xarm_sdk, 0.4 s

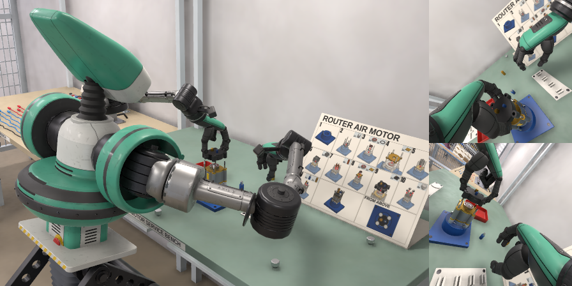R 559 -137 120, 14 30 -94, 42 85 33, 39, tips 15 20 124, 24 74 125, 6 74 125, -10 41 66, -21 39 60. L 473 5 167, 0 0 -100, -100 5 0, 51, tips 15 -12 124, 24 -78 125, 6 -78 125, -10 -43 56, -22 -42 51. Base. Camera -512 -1039 722, 64 68 -34, 73 -68 1
right.set_servo_cartesian([559.4, -136.7, 120.1, 160.6, -0.1, 153.8])
right.set_gripper_position(349)
right.move_thumb(15.3, 19.9, 124.3)
right.move_index(23.6, 74.3, 125.1)
right.move_middle(5.9, 74.2, 125.2)
right.move_ring(-9.7, 40.6, 65.9)
right.move_little(-21.4, 39.1, 59.7)
left.set_servo_cartesian([473.1, 5.4, 166.8, -179.9, 0.2, -92.7])
left.set_gripper_position(447)
left.move_thumb(14.6, -12.3, 124.5)
left.move_index(23.8, -77.8, 125.3)
left.move_middle(6.0, -77.8, 125.3)
left.move_ring(-10.0, -42.7, 55.8)
left.move_little(-21.9, -41.8, 51.1)
base.move(0.0, 0.0, 0.0)

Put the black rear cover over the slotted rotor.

right.set_servo_cartesian([559.3, -136.5, 120.3, 160.6, -0.1, 153.9])
right.move_thumb(15.5, 20.3, 124.3)
right.move_little(-21.1, 39.1, 59.8)
left.set_servo_cartesian([475.0, 7.0, 157.3, -179.9, 0.2, -93.5])
left.set_gripper_position(314)
left.move_thumb(15.5, -27.1, 122.3)
left.move_index(23.0, -70.3, 124.4)
left.move_middle(6.1, -71.4, 124.0)
left.move_ring(-10.2, -43.0, 55.6)
left.move_little(-21.3, -41.2, 51.3)
